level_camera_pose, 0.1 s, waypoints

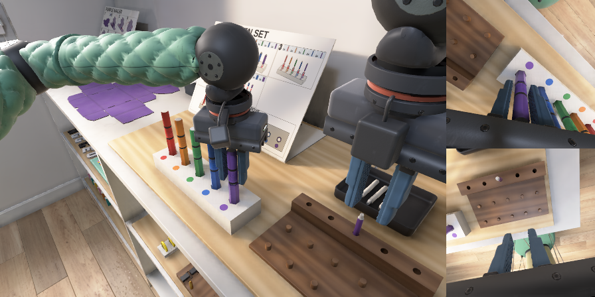R 144 224 211, 0 100 0, 65 0 -76, 24. L -2 318 382, 0 100 0, -92 0 38, 26. Camera 435, -4 56 83, 100 6 0
R536556303500600500565500424024 L499579345500600500408500538026

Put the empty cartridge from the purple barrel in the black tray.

L500579346500600500436500577026
